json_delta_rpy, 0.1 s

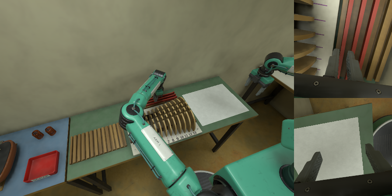R 493 -412 980, 0 0 -100, -100 1 0, 82. L 722 169 870, -1 14 -99, 100 -2 -1, 15. Base. Camera 106 392 1646, 63 -17 -76, -31 -95 -5

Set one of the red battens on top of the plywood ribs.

{"left": {"position": {"x": 0.1, "y": 0.3, "z": -1.8}, "rotation": {"roll": -0.1, "pitch": -0.1, "yaw": 0.2}}}
